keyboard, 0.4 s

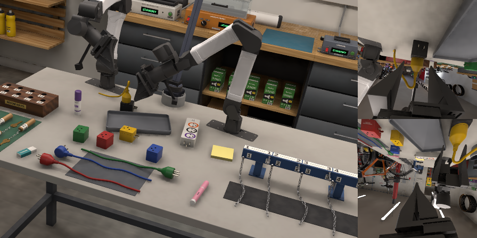R -170 626 1602, 79 44 -43, 32 32 89, 0. L -64 750 1661, -80 59 10, -13 -2 -99, 58. Camera 819, 6 45 89, 99 -13 0

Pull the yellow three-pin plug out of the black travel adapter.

R> d17 f38 w27 i9 q5 j2 z54 L> a7 f25 s2 l1
